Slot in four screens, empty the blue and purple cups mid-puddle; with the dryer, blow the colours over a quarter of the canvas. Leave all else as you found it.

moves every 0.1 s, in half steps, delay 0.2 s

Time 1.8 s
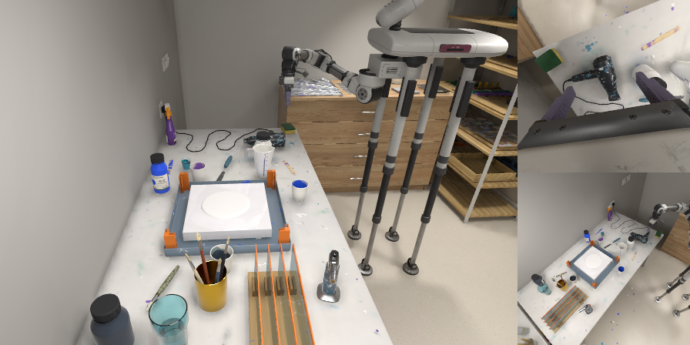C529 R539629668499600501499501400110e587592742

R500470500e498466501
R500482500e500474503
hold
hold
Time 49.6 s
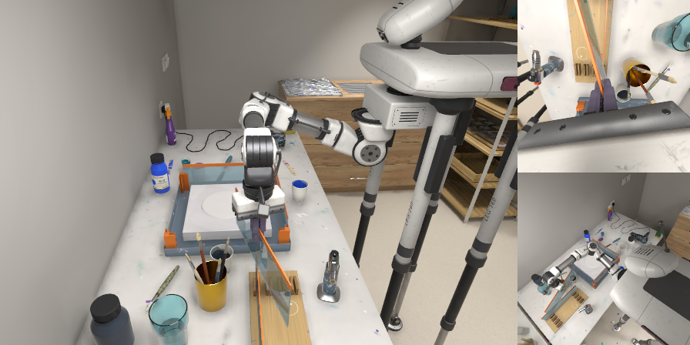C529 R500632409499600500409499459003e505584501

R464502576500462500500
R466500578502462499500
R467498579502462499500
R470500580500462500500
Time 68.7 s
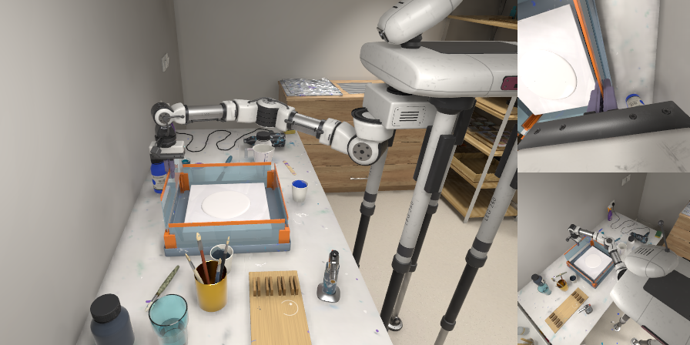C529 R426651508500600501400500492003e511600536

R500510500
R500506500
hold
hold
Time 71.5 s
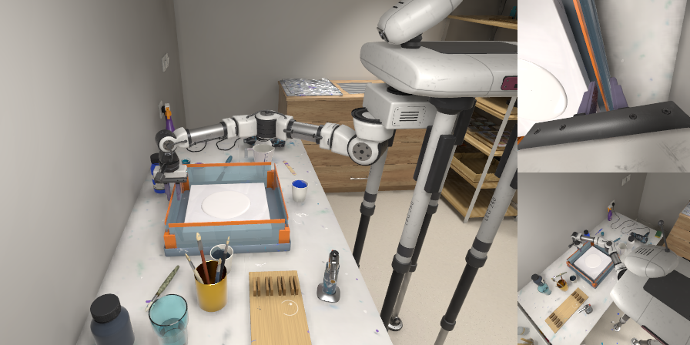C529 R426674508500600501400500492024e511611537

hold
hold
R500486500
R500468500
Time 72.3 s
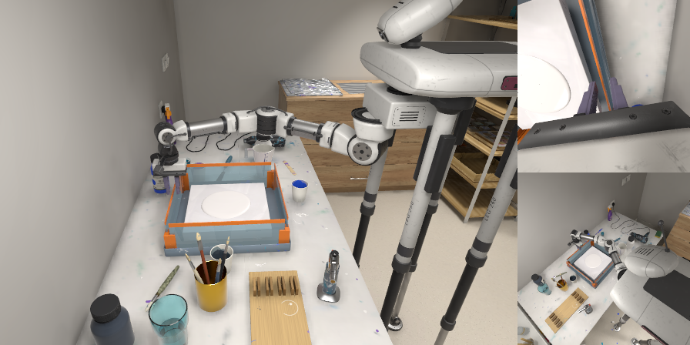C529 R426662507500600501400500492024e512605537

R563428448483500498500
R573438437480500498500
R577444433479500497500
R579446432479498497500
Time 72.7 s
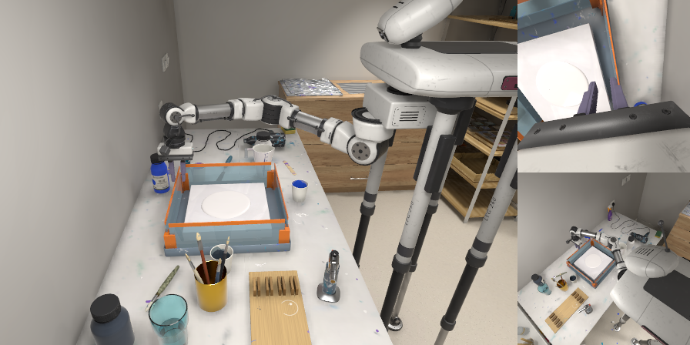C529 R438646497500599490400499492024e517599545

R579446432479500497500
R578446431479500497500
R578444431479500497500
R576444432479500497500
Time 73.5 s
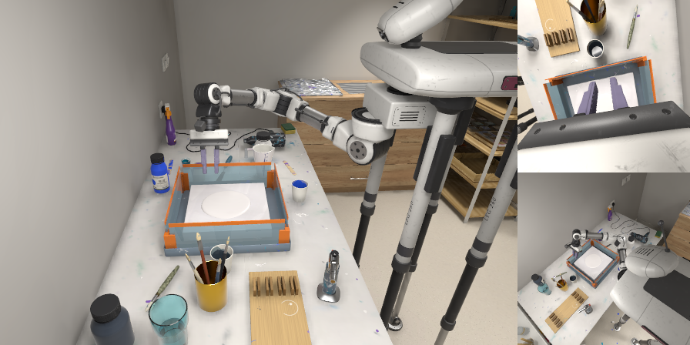C529 R470623469502593462400499492024e526597555

R514492489
R503498497
hold
hold
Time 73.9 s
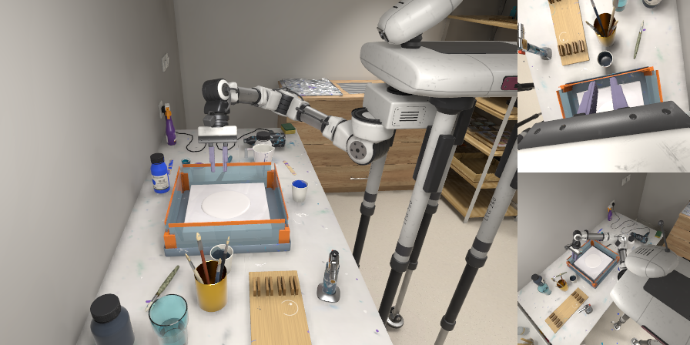C529 R474620466503591458400499491024e526597556

B500500499
R500500500 B500498493
B501496481
B502493467
B502490455
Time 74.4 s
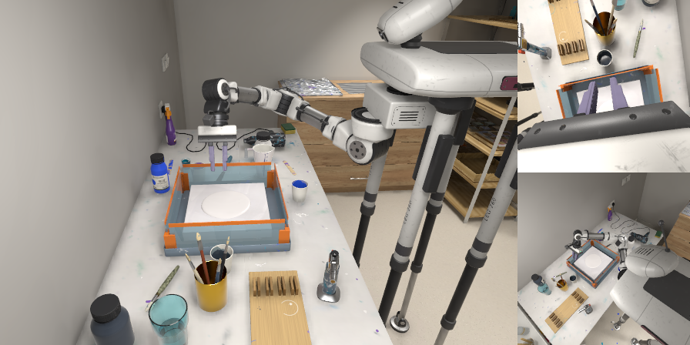C529 R473620470502591458400499494024e527597560

B502487445
B502486436
B503485430
B503485428
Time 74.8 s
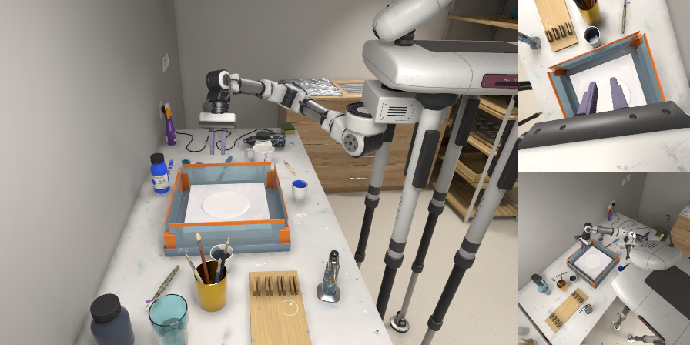C529 R469620504495591459400499510024e537597583

B503484429
B502485431
B502486436
B502488444
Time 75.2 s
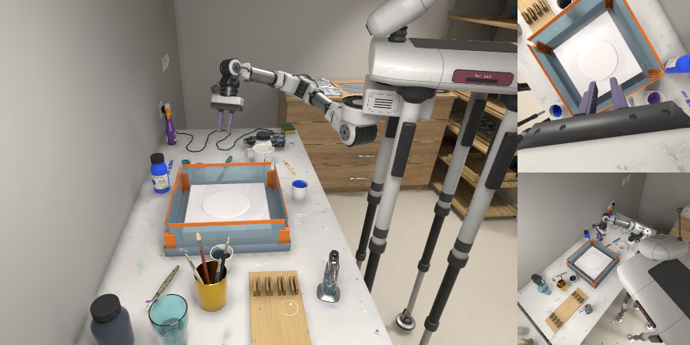C529 R473620550487591460405499531024e556597613

B502490455
B501493467
B501496481
hold
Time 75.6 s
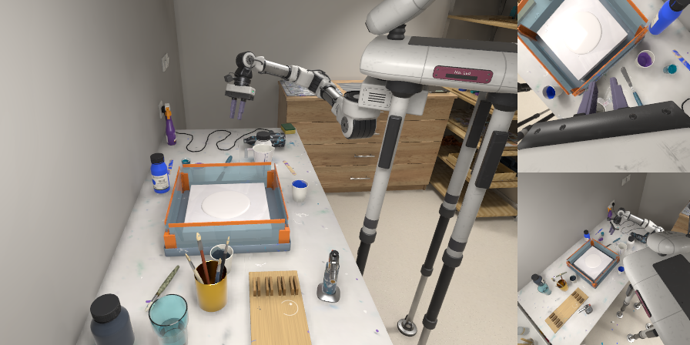C529 R481620579481591462410499544024e573597629

hold
hold
hold
hold
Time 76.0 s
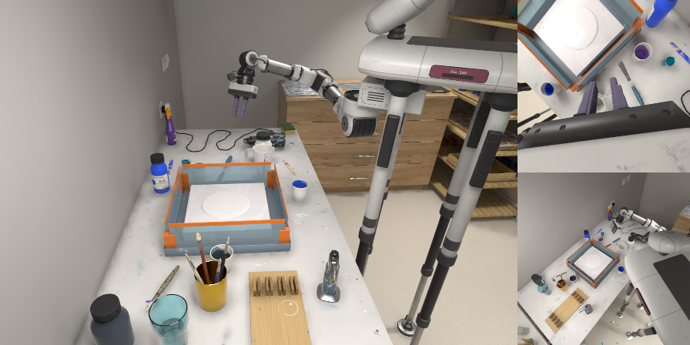C529 R482620581481591463411499545024e574597630

hold
hold
R510506497498496501540
R524516491496492501540
R543532483491486502540
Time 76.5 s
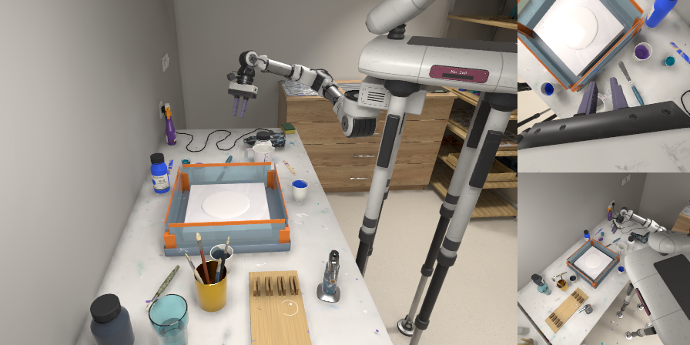C529 R482620581481591463411499545024e574598631

R561544473488480505540
R577550468484474506540
R586552466483470504540
R590548465483468504529
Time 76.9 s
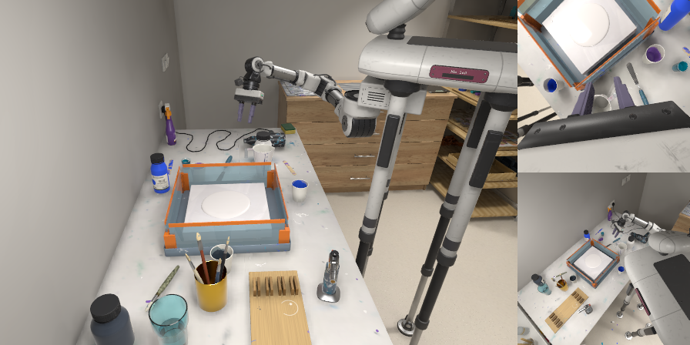C529 R493628576483587454406499533051e583609634

R593542462481468502500
R596530462480468501500
R597520464482468500500
R594522464482468500500
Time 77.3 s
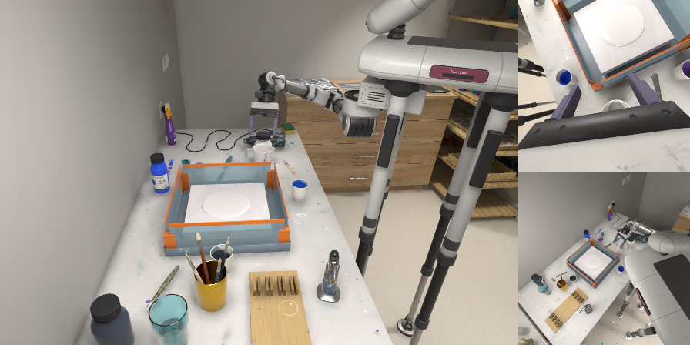C529 R512638568493580440401499511087e596626633

R591532466480468498500
R578556472485472497500
R562578477487478497500e544566472
R548584483490484498500
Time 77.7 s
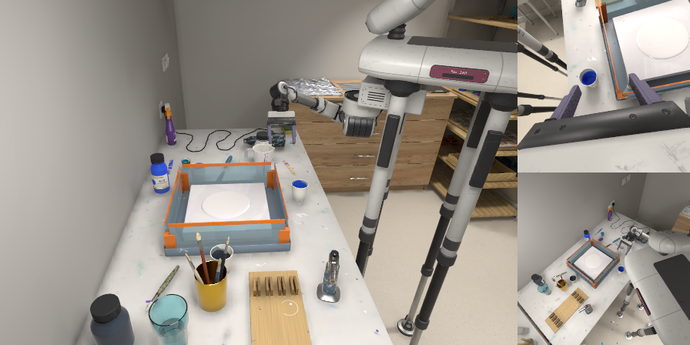C529 R532644561508571430401499488087e606641629

R541576487492486496500
R528554490496490498500
R516534494499494498500
R507516499
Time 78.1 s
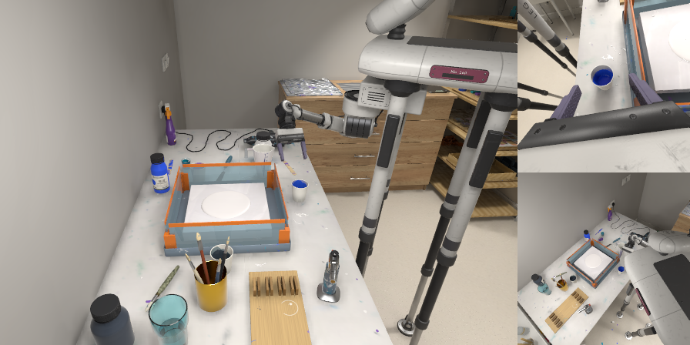C529 R542661557518565426403499476087e614652623

hold
R500500500500500500500
R500500500
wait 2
R501510494
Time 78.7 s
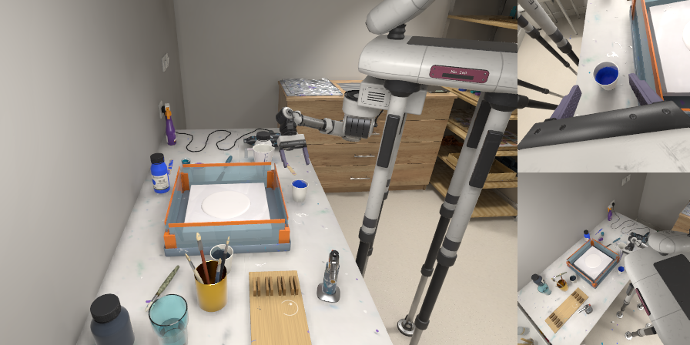C529 R544664556519565427403500474087e615653622

R503524487
R505546478
R507562468
R508564460
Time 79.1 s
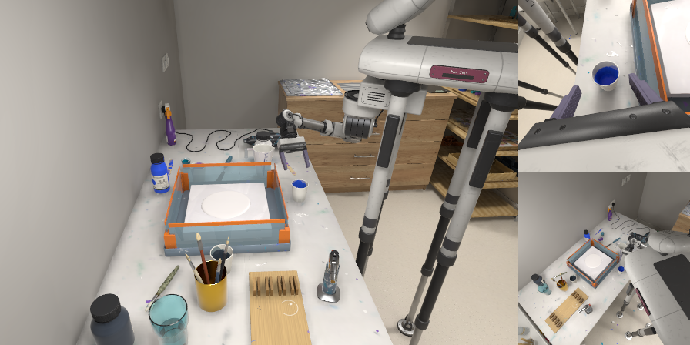C529 R544670554519565427403500474087e616656620

R508560457
R511552457
R511542460
R508530465
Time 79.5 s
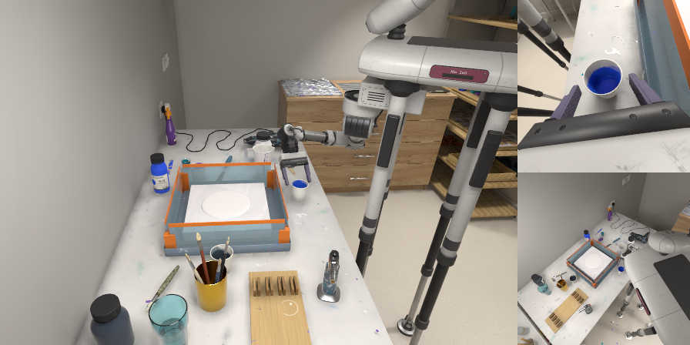C529 R546683545520565426403500474087e619662616

R506522476
R504512489
R502502496
hold
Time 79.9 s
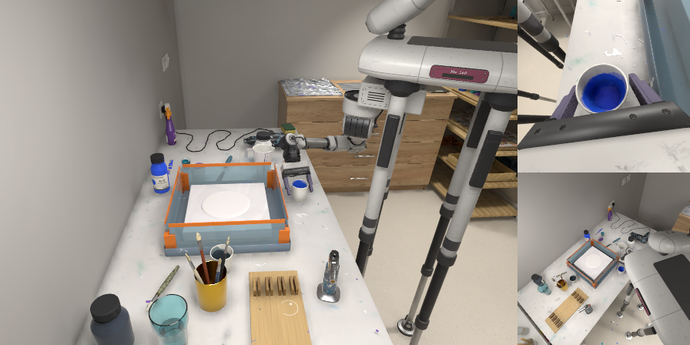C529 R547688539519565427403500474087e619664614

hold
R498500501500500500468
hold
R500500500
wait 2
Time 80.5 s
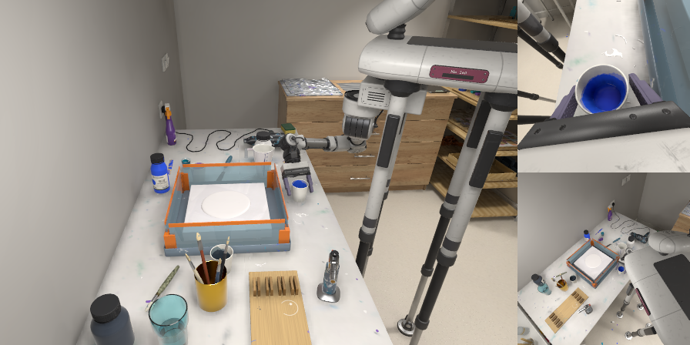C529 R547688539519565427403500474085e619664614

hold
hold
hold
hold
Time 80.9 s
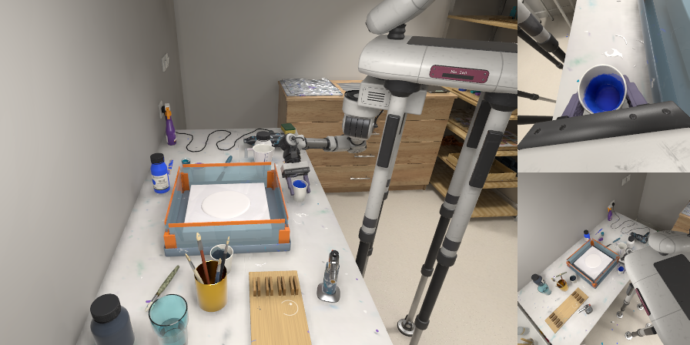C529 R547688539519565427403500474058e619664614

hold
R501488502e500504497
R501470502
R500448500
R500428500
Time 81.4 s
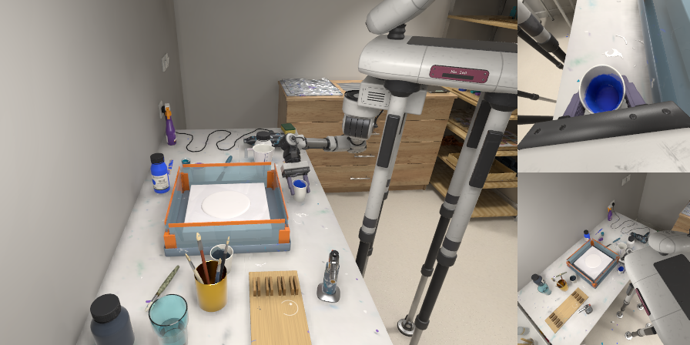C529 R547686539519565427403500474057e619664614

R502408499
R497396497
R479396494500496500500
R457406489500494500500
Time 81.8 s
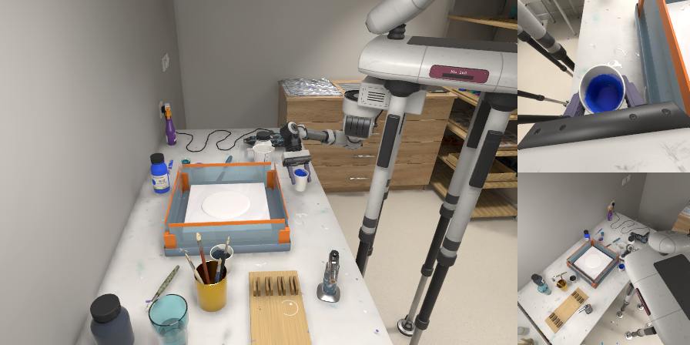C529 R547669539519566427403500475057e612658620

R431428482497490500500
R412450475497488500500
R401472468499488498500
R395488464500486500500
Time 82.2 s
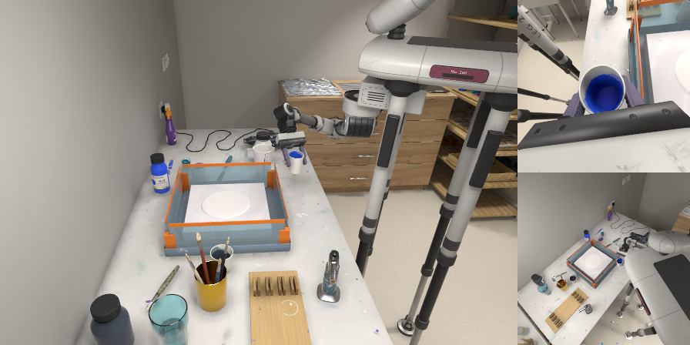C529 R536651537523566428405499469057e586649626

R394498463498486501500
R394500460498486501500
R396502459500488500500
R398502455500488500500
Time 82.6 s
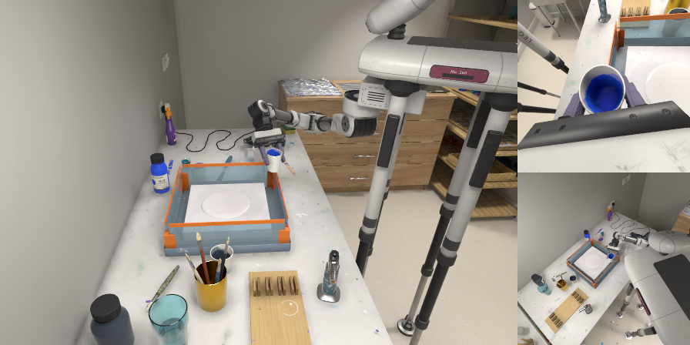C529 R514648529531565431409500459057e559642620

R398502452498486501500
R400502451498486501500
R406502453501488502500
R417502457501490502500
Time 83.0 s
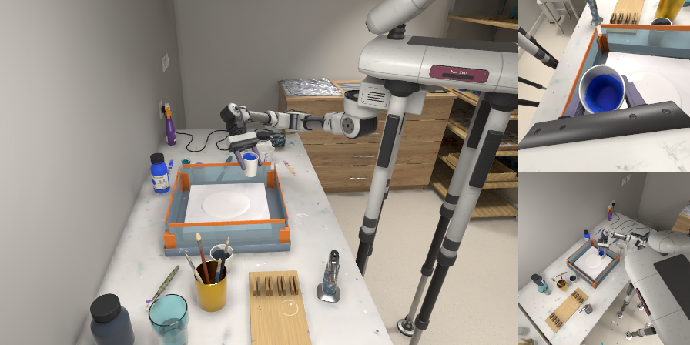C529 R492648520539564434414500449057e537636607

R439502467501492502500
R462502479
R481502492
R494502499498500501500
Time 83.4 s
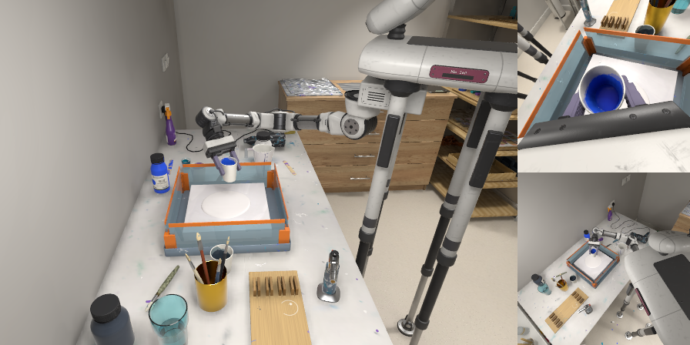C529 R477648511544565438418500443057e525631595

hold
hold
hold
R497504503503500503500
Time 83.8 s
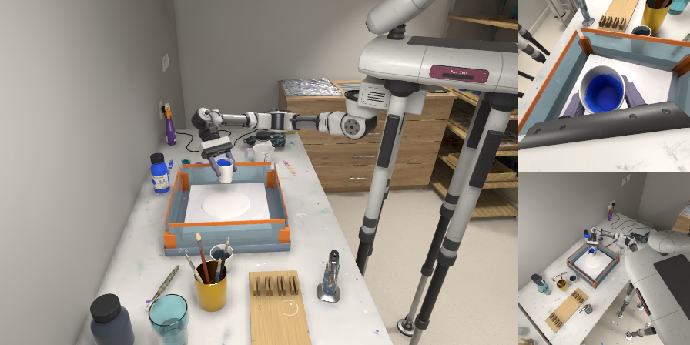C529 R476648511543565437418499443057e524631595

R494506505508498506500
R488510510514496514500
R480514514518496522500
R477518516522494526500
R475518520523494528500
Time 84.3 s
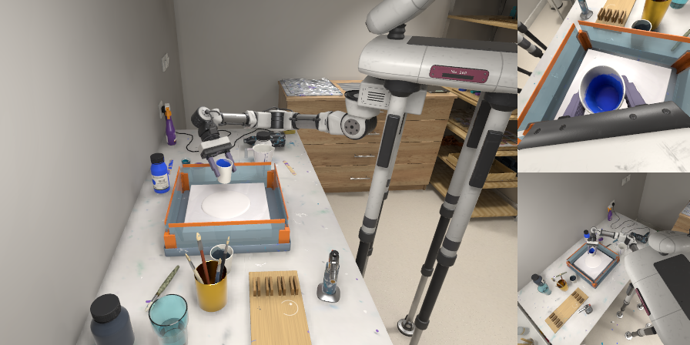C529 R474650513539572443419497441057e524628595

R475518520524494529500
R475518520524494529500
R478520518524494529500
R482520512524494529500
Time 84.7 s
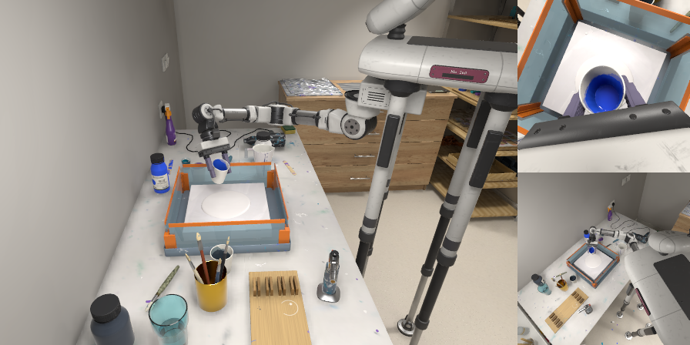C529 R468654517524588459423492437057e523621596

R488522507524492529500
R492524506524492529500
R494524505524494529500
R494522502523494528500
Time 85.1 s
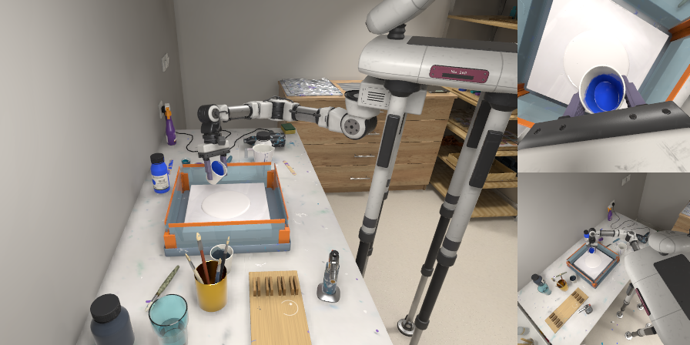C529 R465658519506597477429488431057e523616597

R496522501523494528500
R498518501524494529500
R498514501524494529500
R497510500523494528500
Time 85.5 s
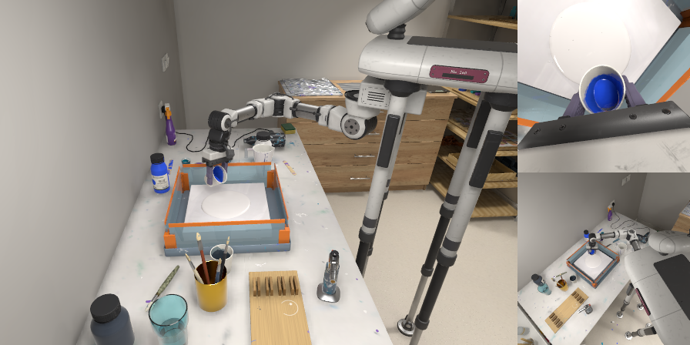C529 R464663520485599494435486425057e523612597

R499510498523492528500
R502508499524492529500
R502504499524494529500
R502500499526494528500
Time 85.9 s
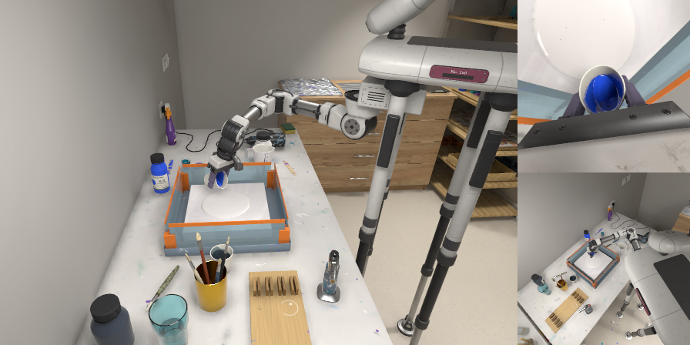C529 R463665520464593510442487419057e522607595

R502498499524494526500
R503496497523494528500
R505494496524494529500e484488472
R505494496524494529500
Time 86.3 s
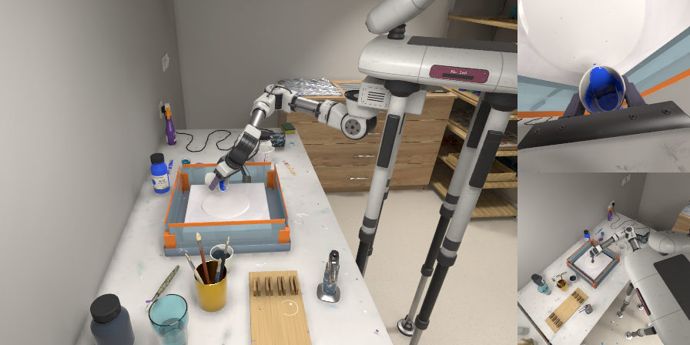C529 R463665519445580524448491415057e519601590

R505494496523494528500
R507492496524492526500e484466456
R507492496526494528500e483452444
R507490496524494529500e483466442
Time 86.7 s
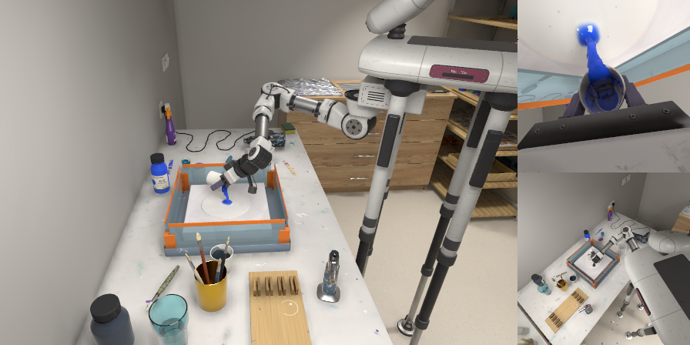C529 R465664518428561534454496411057e516597582

R507490496522494526500e486474442
R507492496519494523500e488472442
R505494496514496517500e491482455
R503496497509498511500
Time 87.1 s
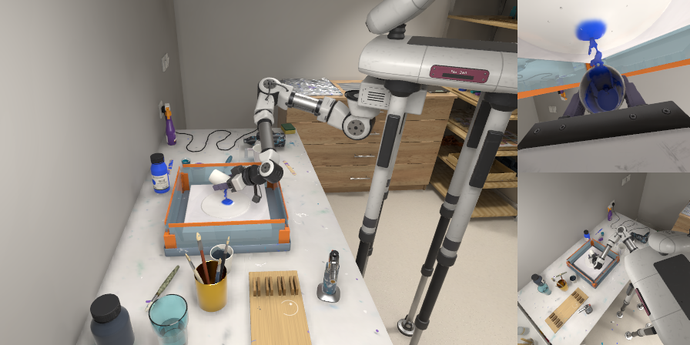C529 R466662517416538539459502409057e512590569

hold
hold
hold
hold
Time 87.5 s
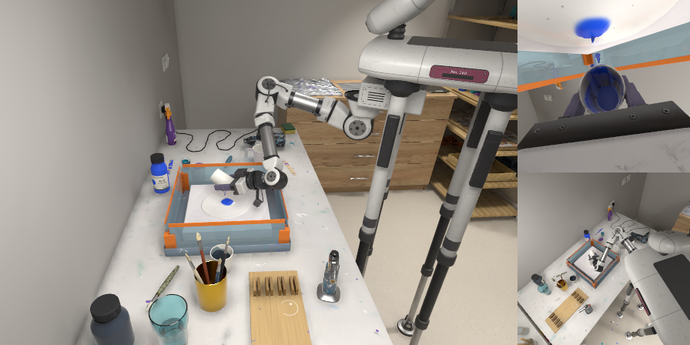C529 R467661517413530539460505408057e512589566

hold
hold
hold
hold
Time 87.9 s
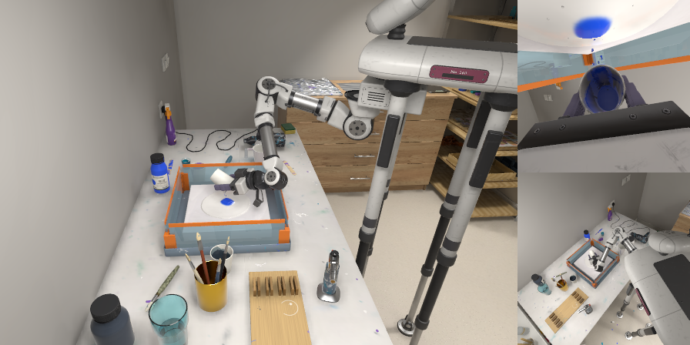C529 R467661517413530539460505408057e512589566

hold
hold
hold
hold
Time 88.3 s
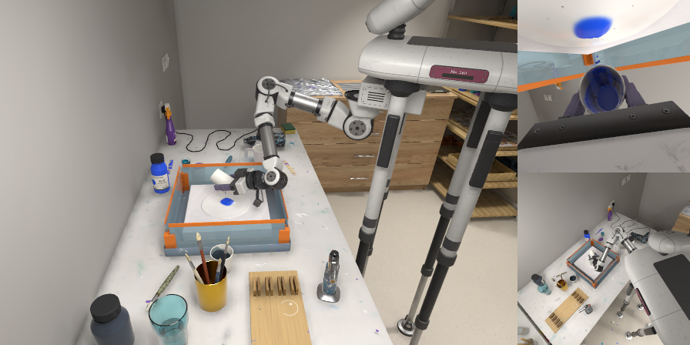C529 R467661517413530539460505408057e512589566

hold
hold
hold
hold
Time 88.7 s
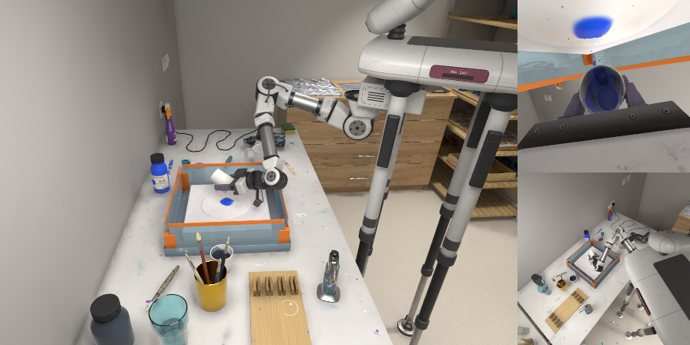C529 R467661517413530539460505408057e512589566

hold
hold
hold
hold
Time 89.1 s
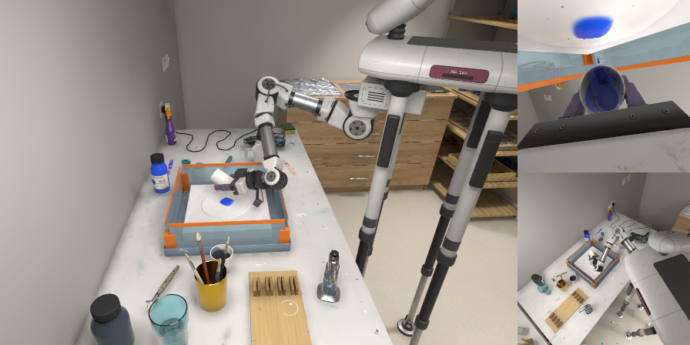C529 R467661517413530539460505408057e512589566

hold
hold
hold
hold
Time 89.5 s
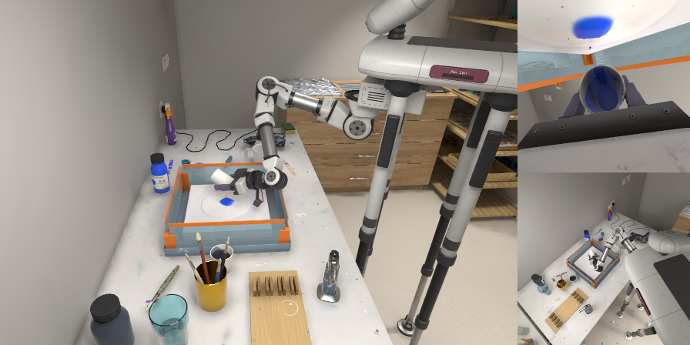C529 R467661517413530539460505408057e512589566

hold
hold
R498502501497500497500
R497502503495502494500
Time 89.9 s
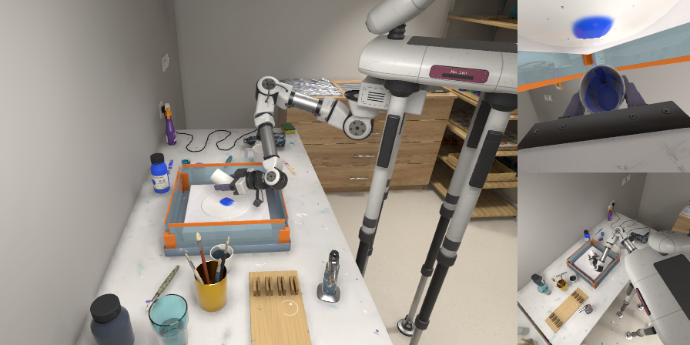C529 R467661517413530539460505408057e512589566

R497504503490504488500
R494506502485504481500
R493510504480506475500
R494510505477506472500
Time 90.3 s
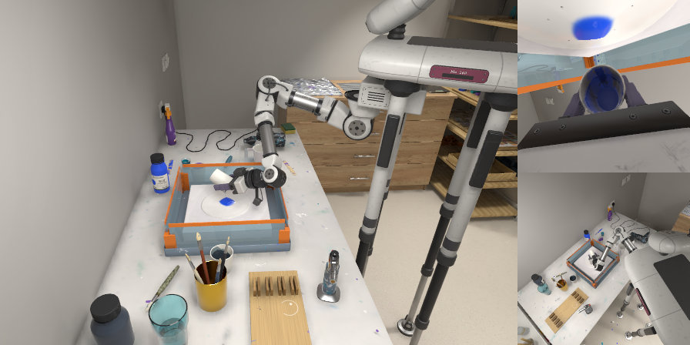C529 R466662517416538539459502409057e513589570

R494510505476506471500
R493508504476506471500
R494508502476506471500
R497508503476506471500
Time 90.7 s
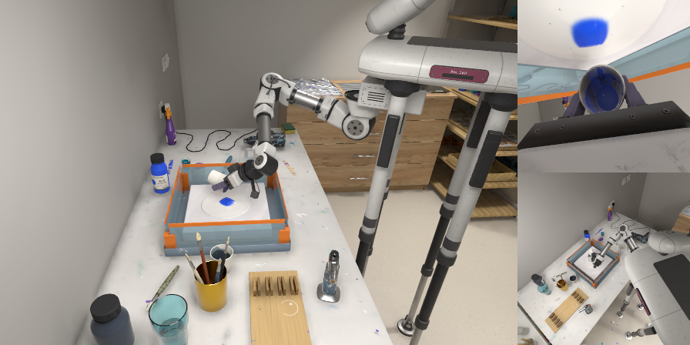C529 R465664518428561534454496411057e517589580

R495506504476506471500
R495504504476506471500
R497502503476508471500
R498500501476508471500
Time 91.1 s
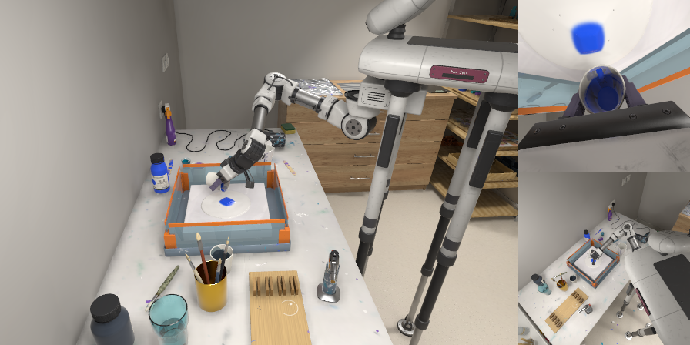C529 R464665519445580524449491415057e520591589

R501498502476506471500e511530529
R501494502474506472500
R500492503476506471500
R500490500477506472500
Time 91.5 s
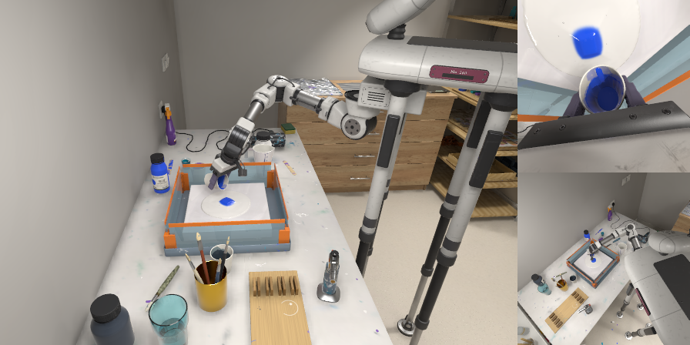C529 R464665520466593510442487420057e523597595

R502488499477508472500
R503484497476508471500
R503480497476506471500
R504476499476506471500
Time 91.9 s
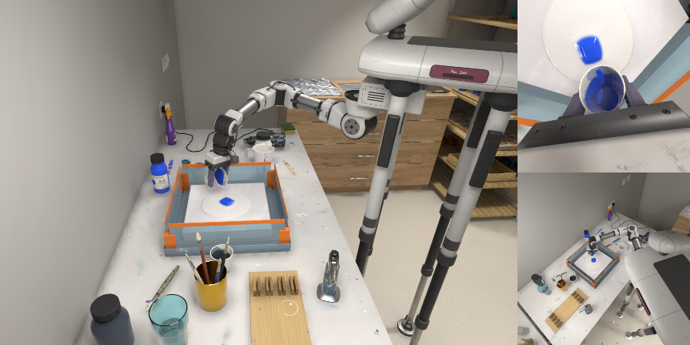C529 R464663520486599494435486425057e524602597

R506476498476506471500
R506476495476508471500
R511476491476508471500
R515478487477506472500
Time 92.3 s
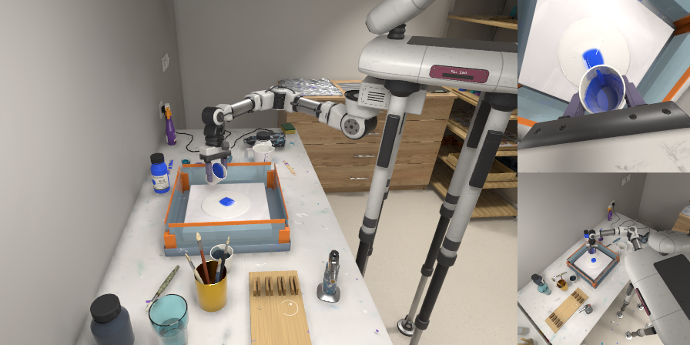C529 R465658519508597475429488431057e524608598

R520480483477506472500
R523482481476506471500
R525482480476506471500
R527482480476508471500
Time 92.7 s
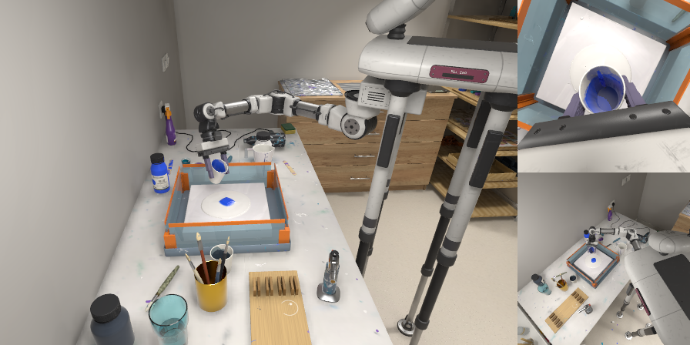C529 R469653516526587458423492437057e523614597

R534480485476508471500
R546482496477510472500
R568488516485512481500
R589494538492514494500
